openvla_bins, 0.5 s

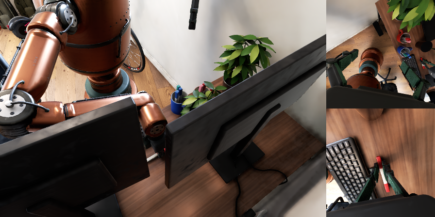R -17 181 841, 6 55 83, 54 69 -49, 14. L 123 -366 820, 1 57 82, -17 81 -56, 138. Camera 822, 0 -57 -82

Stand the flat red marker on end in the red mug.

146 126 109 82 164 116 0 128 128 128 128 128 128 255
